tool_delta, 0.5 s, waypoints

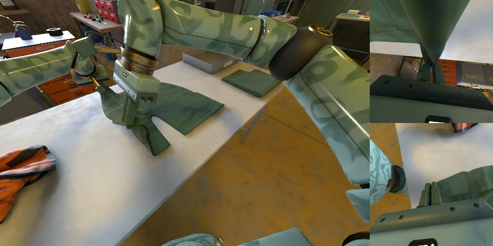R -141 221 213, -36 87 -32, -67 0 74, 4. L -402 316 524, -29 79 54, -88 0 -47, 8. Base. Head -12 48. Camera 417, 0 74 67, 100 0 0

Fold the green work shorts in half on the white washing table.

R526501453499501500496 L501498501501500501499 B500500500
